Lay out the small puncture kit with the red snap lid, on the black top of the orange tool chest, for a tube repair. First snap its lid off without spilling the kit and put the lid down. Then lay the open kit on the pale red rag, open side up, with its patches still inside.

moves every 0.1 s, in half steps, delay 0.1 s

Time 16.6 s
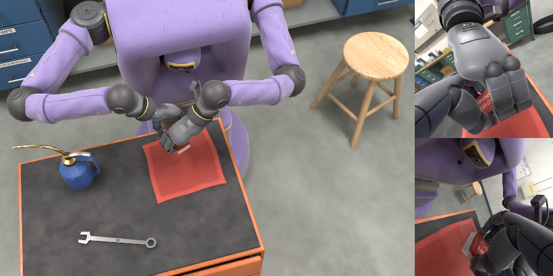C556 R466752429522593471581500558035t515511606i526562607m507562607e370727438 L470754422493599510582501557033t518484606i526435606m507435606e549745465

R493478518
R495482514
R497488514t510541485
R499492512
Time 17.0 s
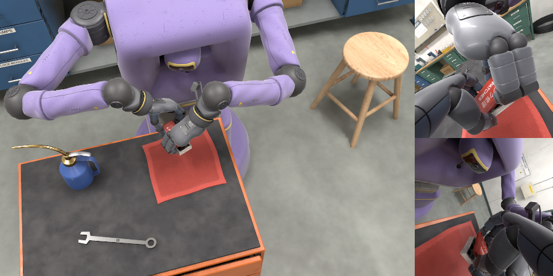C556 R464748431521593470582500558033t510512605i526560606m507560606e368725439 L471755421494599510582500557033t517484606i526436606m507436606e550745465

Rt512542485
hold
hold
R484492527t511537489i500476490m500487496
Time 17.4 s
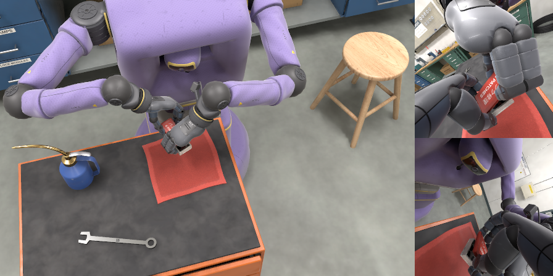C556 R464748432521593470582500558033t512512605i526560606m507560606e368725439 L471755421494599510582500557033t517484606i526436606m507436606e550745465

R463486548500500500500t511531492i500480492m500489497
R441480546498504498500t511527494i500482493m500490497
R429474522494508496500t510525495i500484494m500491497
R430472476492512494500t508523496i500485495m500492498e439488552
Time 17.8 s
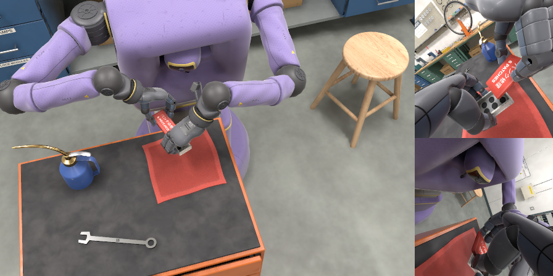C556 R454745439521593469583500556035t516511606i526561607m507561607e356724447 L471755421494599510582500557033t517484606i526436606m507436606e549745465

R444474433490514495500t506522496i500486495e456492539
R463482410490516495500t505521497i500487496m500493498e479498519
R478492401490518495500t504520497
R498506400490518497500i500488496
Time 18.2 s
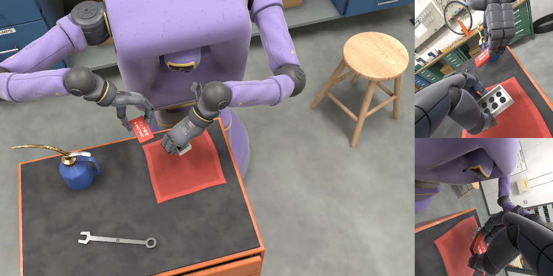C556 R443741424522589460589500547036t519509606i526561607m507561607e350723452 L471755421494599510582500557033t517484606i526436606m507436606e549745465

R516516401492516498500t503520497
R524520400494516498500t503519497m500494498
R530522404494516498500i500489496
R551524421498514498500t502519497e561510454
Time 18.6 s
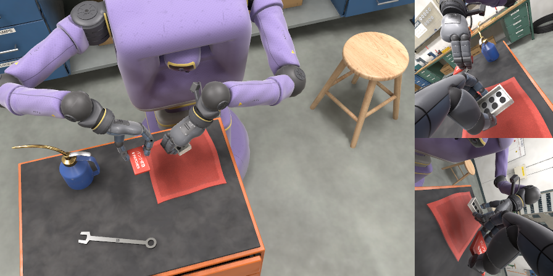C556 R446745401518586453594500535036t519510606i526561607m507561607e359726445 L471755421494599510582500557033t517484606i526436606m507436606e549745465

R577526439502512500500e577506449
R594528456504508502500e589506451
R600528468504506502500
R601528472506506502500
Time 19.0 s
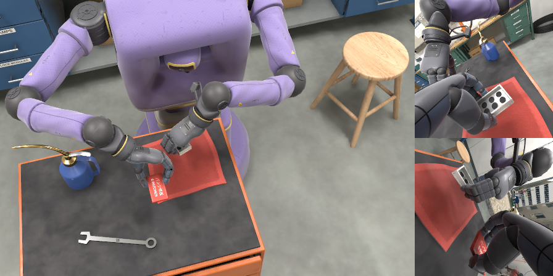C556 R463751388514587454596500528036t518510606i526561607m507561607e377727435 L471755421494599510582500557033t517484606i526436606m507436606e549745465

R601528472506506502500 L500498502
R595526474506506502500
R585526477506506502500 Lt506456479
R567532480504504502500
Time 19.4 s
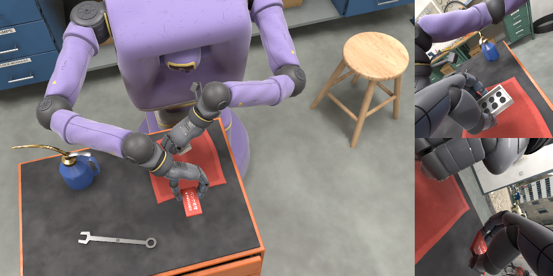C556 R483758381510590458597500524036t517510606i526561607m507561607e398729430 L471755421494599510582500557033t517484606i526436606m507436606e549745465

R551538483502504500500
R533542486500502500500
R519540491
R510530493
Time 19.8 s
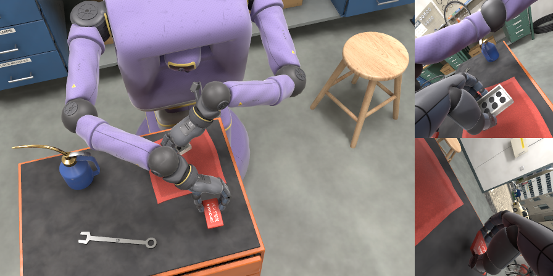C556 R493767377509591459598500522036t517510606i526561607m507561607e409733430 L471755421494599510582500557033t517484606i526436606m507436606e549745465

R506522496t502513499i500491498m500495499
R502512500t501505500i500497500m500498500
Rt500499500i500501500m500501500
Rt500497500i500503500m500503500
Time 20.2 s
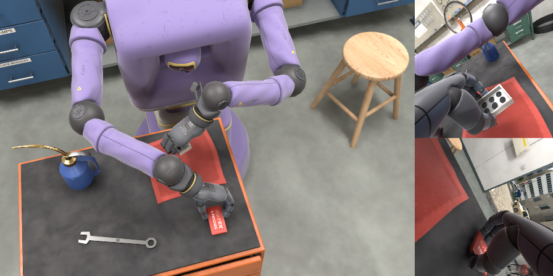C556 R495772376509591459598500522037t517509606i526562607m507562607e410735430 L471755421494599510582500557033t517484606i526436606m507436606e549745465

R500498502t500496500i500505500m500505500
Rt500491499i500516499m500513499
Rt500494500i500517499m500512500
Rt500499500i500515499
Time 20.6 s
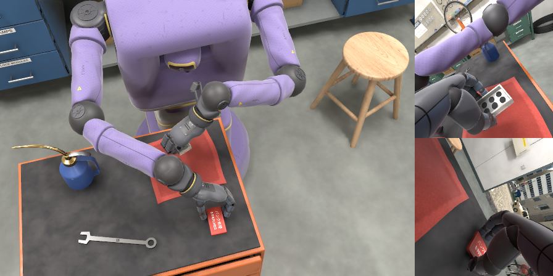C556 R495772376509591459598500522054t517502605i526572607m507572607e410735430 L471755421493599510582500557033t517484606i526436606m507436606e549745465

Rt500503500i500504500
Ri500499500
Rm500498500
hold
Ri500499500
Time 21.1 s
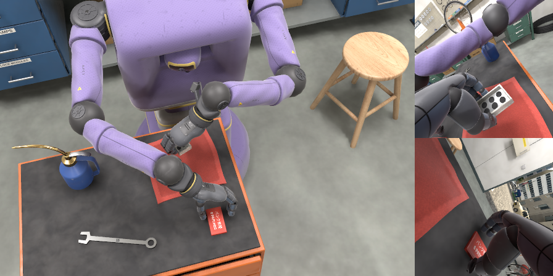C556 R495772376509591459598500522056t517504605i526576607m507576607e410735430 L471755421493599510582500557033t517484606i526436606m507436606e549745465

hold
hold
hold
R498496504
Re504494498
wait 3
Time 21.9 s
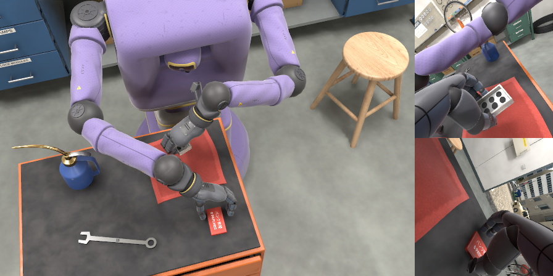C556 R494772376509591459598500522056t517504605i526576607m507576607e410734430 L471755421493599510582500557033t517484606i526436606m507436606e549745465

R494466504t500495500i500505500m500505500 L504514494498496500500
R484436505498504500500 L505532486498492498500
R460420498492508498500t500492500i500508500m500508500 L507538484498490496500
R437422490486512497500t500495500i500505500m500505500 L507536484496490496500
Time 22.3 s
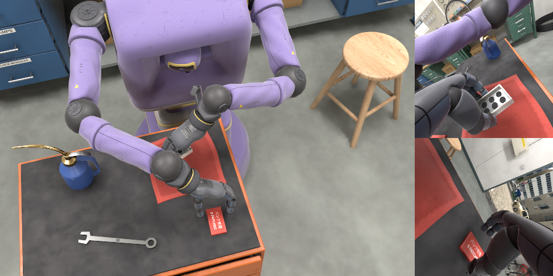C556 R492763376508590458598500520065t517500605i526580607m507580607e405729429 L472760418494599509580500560033t517484606i526436606m507436606e550747466

R427426484484514497500t500493500i500507500m500507500 L507532486496490498500
R429432484486514499500e440470506 L505528488498492498500
R441442485488512499500t500496499i500505500m500505500e454472507 L505520490498494498500
R457458490492508498500 L504514494498496500500
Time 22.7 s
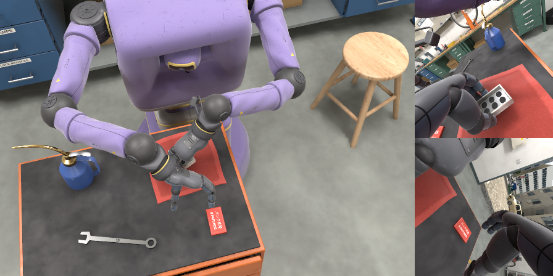C556 R477748372505585447600500510080t517492605i526588607m507588607e391723430 L473767415495600506576500565033t517484606i526436606m507436606e550750467

R478476497 L502506498498498500500
R494492500498502500500
hold
hold
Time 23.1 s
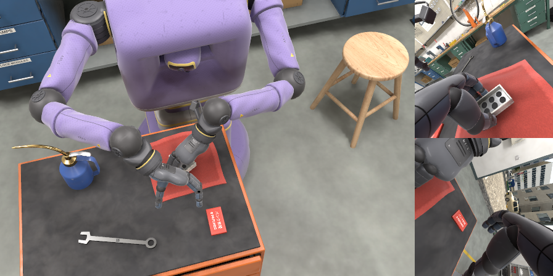C556 R472744371504583445600500507082t517491605i526590607m507590607e388722431 L474768414495600505575500566033t517484606i526436606m507436606e550751468

hold
hold
hold
R502498504
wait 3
L502500502
L502502502
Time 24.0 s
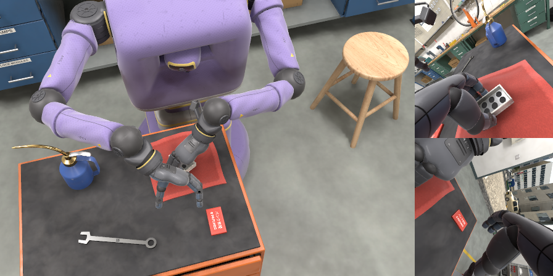C556 R473744371504583445600500507082t517491605i526590607m507590607e388722431 L474768414495600505575500566033t517484606i526436606m507436606e550751468

L500504504
L500504504
L500504502
L500504502
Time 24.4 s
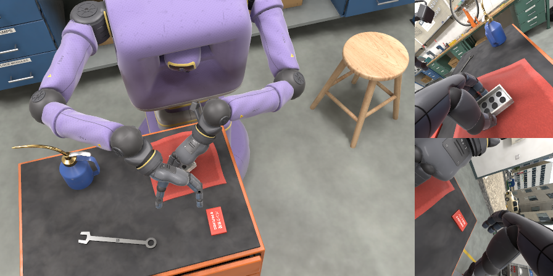C556 R473744371504583445600500507082t517491605i526590607m507590607e388722431 L474770414495600505575500566033t517484606i526436606m507436606e550752468

L500506502t506453477i500534484m500521494
L500496502
hold
Li500535483m500522493
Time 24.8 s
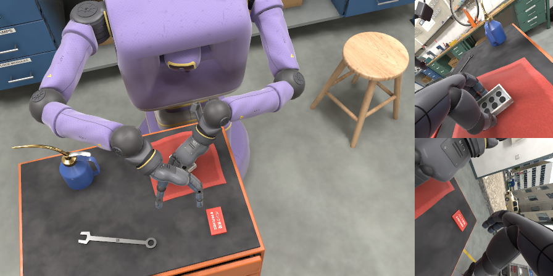C556 R473744371504583445600500507082t517491605i526590607m507590607e388722431 L474770414495600505575500566033t517484606i526436607m507436607e550752468

hold
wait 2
L502496504
L502494504
Lt504463487i500526490m500515496
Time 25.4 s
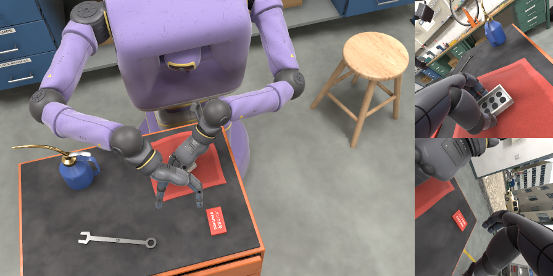C556 R473744371504583445600500507082t517491605i526590607m507590607e388722431 L474770414495600505575500566033t517485606i526436607m507436607e550751468

L500496502t501488498i500506498m500501499
Lt500507500i500491500m500491500
Lt500510499i500489499m500489499
Lt500511499i500490499m500490499
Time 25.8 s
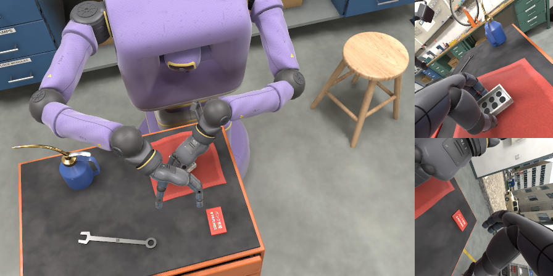C556 R473744371504583445600500507082t517491605i526590607m507590607e388722431 L474769414495600505575500566044t517489606i526429607m507429607e550751468

Lt500506500i500496500m500496500
Lt500502500
Li500501500m500501500
Lt500499500
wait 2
L500472502t500504500i500496500m500496500
L502444504498500500500t500505500i500494500m500494500
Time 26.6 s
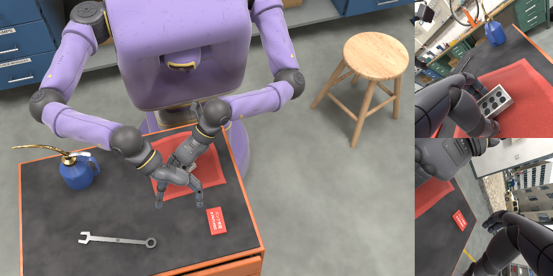C556 R473744371504583445600500507082t517491605i526590607m507590607e388722431 L474769414495600505575500566053t517494605i526425606m507425606e550750467

L511428509490500503500t500507500i500493500m500493500
L523428519480498505500
L531434524474498508500t500505500i500495500m500495500
L536442526470498508500t500505500i500495500m500495500
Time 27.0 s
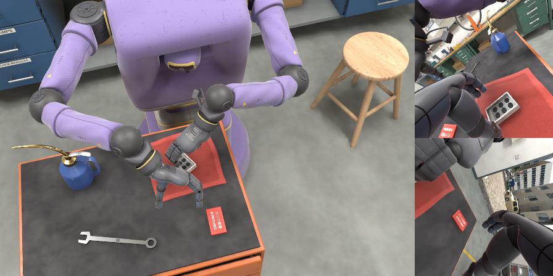C556 R473744371504583445600500507082t517491605i526590607m507590607e388722431 L477755416493600495574509567068t517501605i526418606m507418606e556747468

L536446528468500508500t500504500
L536448528468500508500t500504500i500495500m500495500
L534450528468498508500t500503500i500497500m500497500
L532452526470498506500t500503499i500497500m500497500
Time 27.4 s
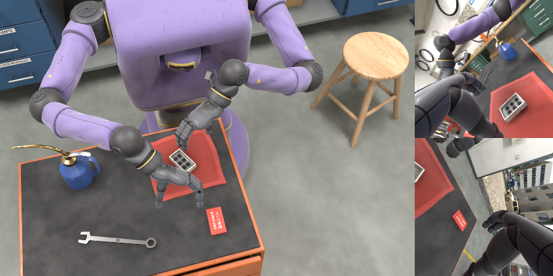C556 R473744371504583445600500507082t517491605i526590607m507590607e388722431 L484743421487595472573529562079t516507605i526412607m507412607e566748473

L527460520476500505500
L519470517482500503500
L511484509
L502494504
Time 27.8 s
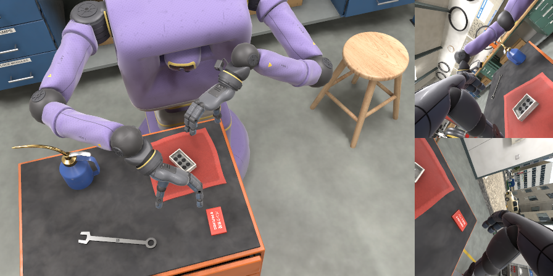C556 R473744371504583445600500507082t517491605i526590607m507590607e388722431 L489736425484589456571541557082t516509604i526411607m507411607e572748477

hold
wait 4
L498498502
L498498502498500502500
hold
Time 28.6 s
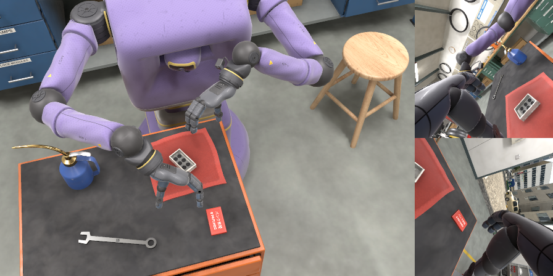C556 R473744371504583445600500507082t517491605i526590607m507590607e388722431 L489736424484589456571541557082t516509604i526410607m507410607e571748477

L500496502500500500500
hold
hold
hold
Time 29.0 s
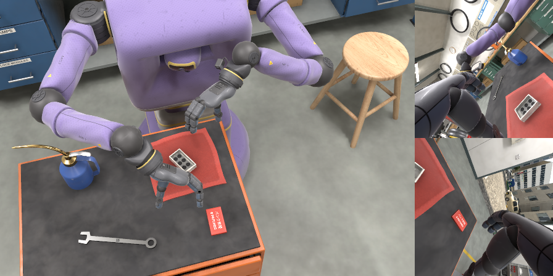C556 R473744371504583445600500507082t517491605i526590607m507590607e388722431 L489736424484588456571541557082t516509604i526410607m507410607e571748477

hold
hold
hold
hold
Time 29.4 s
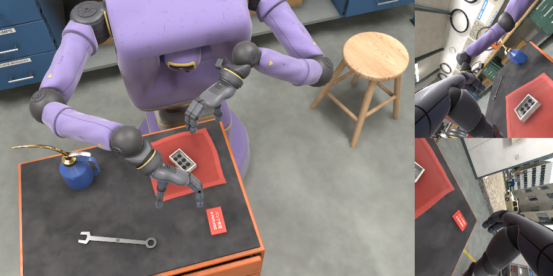C556 R473744371504583445600500507082t517491605i526590607m507590607e388722431 L489736424484588456571541557082t516509604i526410607m507410607e571748477

hold
hold
hold
hold
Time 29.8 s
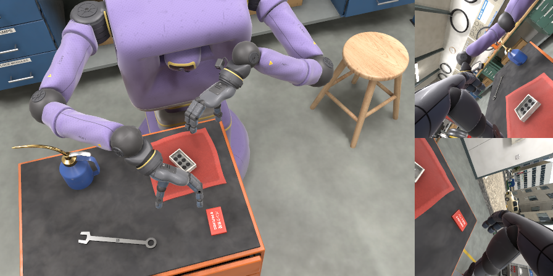C556 R473744371504583445600500507082t517491605i526590607m507590607e388722431 L489736424484588456571541557082t516509604i526410607m507410607e571748477

done
